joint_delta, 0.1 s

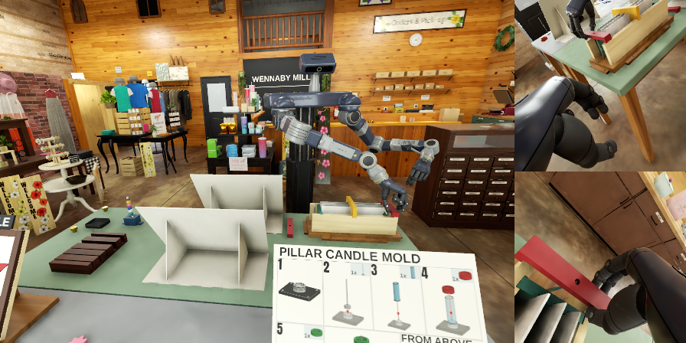R joints 8 85 -111 62 88 -30 -9, 601 60 979, 19 -8 -98, 44 90 1, 22, tips 15 28 125, 24 65 126, 6 65 125, -10 43 56, -22 42 51. L joints 87 51 -70 71 97 -93 -68, 391 388 980, -11 -32 -94, -62 76 -19, 38, tips 15 -21 124, 24 -73 125, 6 -73 125, -10 -41 66, -22 -39 60. Torso joints 697. Base. Camera 1290 -734 1446, -91 28 -30, 30 95 -3

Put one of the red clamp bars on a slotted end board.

R500498501498501500496485t501509498i499494498m500496499r500500500l501499501 L500500500500500500500501t500500500i500500500m500500500r500500499l500500500 B500500500
